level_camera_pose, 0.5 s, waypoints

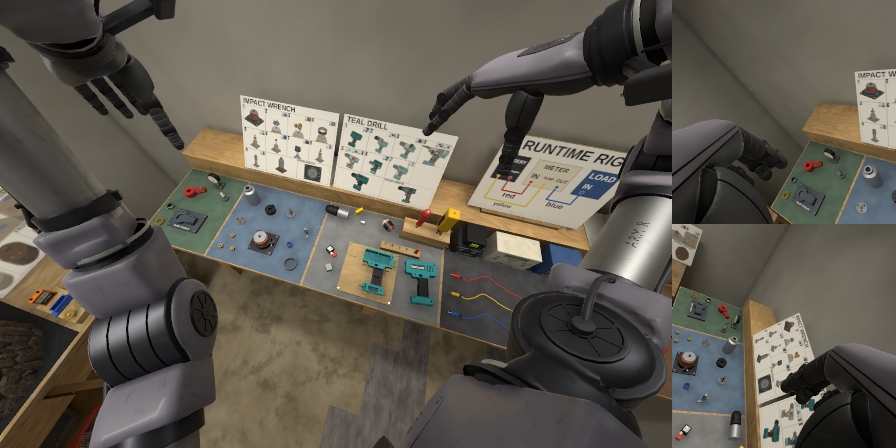R 189 227 258, 0 100 0, -67 0 74, 96, tips 15 -12 123, 26 105 124, 5 106 125, -16 106 122, -40 102 103. L -273 227 309, 0 100 0, 67 0 -74, 96, tips 15 12 123, 26 -105 124, 5 -106 125, -16 -106 122, -40 -102 103. Base. Head -42 61. Camera 1725, 0 87 49, 100 0 0
R547557315500600500433500574096t500500500i500500500m500500500r500500500l500500500 L432557327500600500567500426096t500500500i500500500m500500500r500500500l500500500 B500500500 E500500

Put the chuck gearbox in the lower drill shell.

B453438598
